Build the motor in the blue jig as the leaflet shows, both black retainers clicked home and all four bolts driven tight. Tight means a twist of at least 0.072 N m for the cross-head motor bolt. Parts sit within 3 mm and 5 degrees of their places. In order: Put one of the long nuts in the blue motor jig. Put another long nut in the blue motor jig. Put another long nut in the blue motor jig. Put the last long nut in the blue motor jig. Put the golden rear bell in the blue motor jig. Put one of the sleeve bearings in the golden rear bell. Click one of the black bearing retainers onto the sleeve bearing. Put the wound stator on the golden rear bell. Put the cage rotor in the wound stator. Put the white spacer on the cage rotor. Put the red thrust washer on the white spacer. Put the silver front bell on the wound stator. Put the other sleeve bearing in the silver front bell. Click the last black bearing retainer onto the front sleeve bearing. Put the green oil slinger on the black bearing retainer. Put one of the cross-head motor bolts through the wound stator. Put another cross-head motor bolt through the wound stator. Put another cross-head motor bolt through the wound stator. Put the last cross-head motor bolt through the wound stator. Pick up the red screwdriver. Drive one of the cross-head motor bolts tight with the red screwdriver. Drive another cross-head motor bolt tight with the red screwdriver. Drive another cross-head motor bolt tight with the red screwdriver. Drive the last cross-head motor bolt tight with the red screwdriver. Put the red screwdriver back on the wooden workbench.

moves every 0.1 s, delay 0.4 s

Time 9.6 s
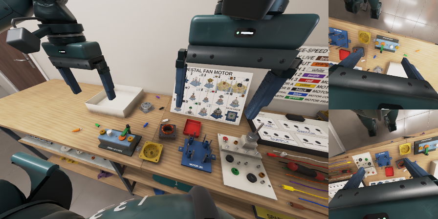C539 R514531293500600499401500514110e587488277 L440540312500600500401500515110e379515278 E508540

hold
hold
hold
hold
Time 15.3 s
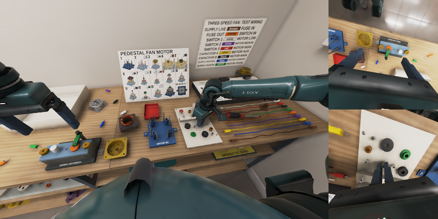C544 R546613336500600500422500437007e609535302 L424563295500600500401500484110e370519244 E490545

R493466498500498500500
R481461494500495500500
R469465489500491500500e484482512
R459472486500489500500
R454479485500488500500
R452483484500487500500
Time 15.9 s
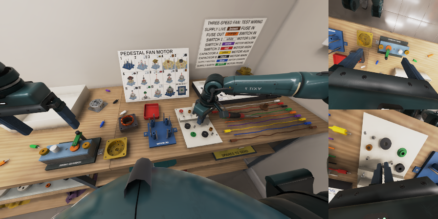C544 R543604335500600500423500436007e608531303 L424563295500600500401500484110e370519244 E490545

R452483484500486500500
R452483483500487501500e459486517
R452483483500487501500e457487515
R451483484500487500500e456489513
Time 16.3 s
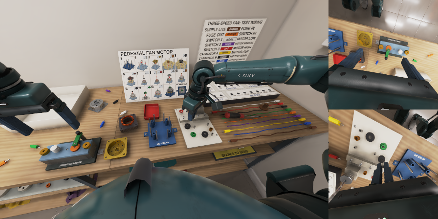C544 R526593329500600500436500423007e595526311 L424563295500600500401500484110e370519244 E490545

R453489484499487500500
R461508487500489500500
R471528490500492501500
R484537495500496501500
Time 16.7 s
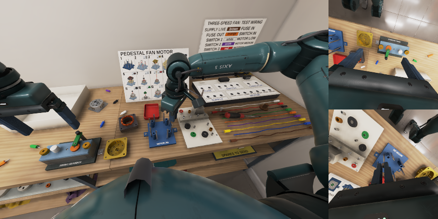C544 R505585322500600500453500412007e576521318 L424563295500600500401500484110e370519244 E490545

R495536499
R500524500
R501512500
hold
